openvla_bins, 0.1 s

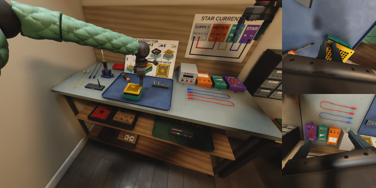R 513 -274 527, 0 78 62, -99 7 -8, 110. L 2 -70 697, 0 78 62, -5 62 -78, 15. Camera 1261, 0 -78 -62

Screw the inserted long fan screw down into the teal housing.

128 128 128 128 128 128 255 128 128 128 128 128 128 0
